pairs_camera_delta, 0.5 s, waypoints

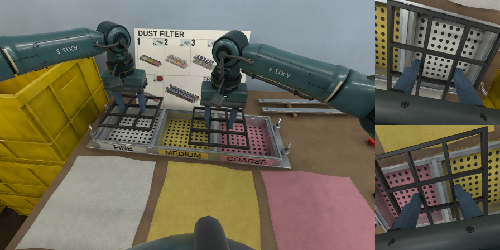R 90 -6 524, 0 73 68, -99 -8 9, 56. L -173 -55 574, 1 73 68, -99 -8 10, 56. Base. Head 6 43. Camera 464, 0 -73 -68

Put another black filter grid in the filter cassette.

R: position x=-78 y=-15 z=+46 rotation rx=+0.1 ry=+0.0 rz=+0.0 grip=-10 | L: position x=-17 y=+20 z=+29 rotation rx=-0.1 ry=-0.3 rz=+0.4 grip=-11 | base forward=+0 left=+0 turn_left=+0.0
